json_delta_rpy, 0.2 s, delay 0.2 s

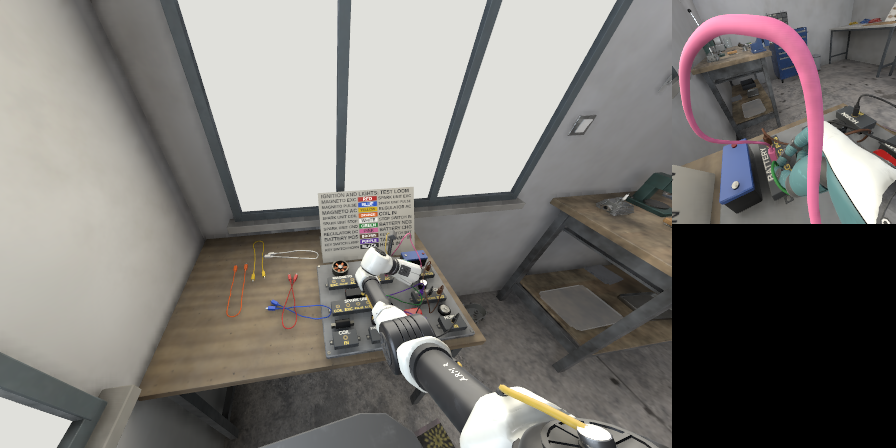R 545 -441 69, 50 -50 -70, -70 -71 1, 0, tips 17 41 123, 18 55 124, 7 44 66, -10 42 58, -22 41 52. Base. Camera 61 -7 740, 76 -20 -62, -25 -97 1

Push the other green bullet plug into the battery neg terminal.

{"arm": {"position": {"x": -2.1, "y": 1.5, "z": 8.8}, "grip": 0.14, "thumb": {"thumb_x": -1.3, "thumb_y": -2.8, "thumb_z": -0.4}, "index": {"index_x": -1.4, "index_y": 3.5, "index_z": -0.2}, "ring": {"ring_x": 0.1, "ring_y": -1.2, "ring_z": 0.7}, "little": {"little_x": 0.4, "little_y": -0.4, "little_z": 1.5}}}
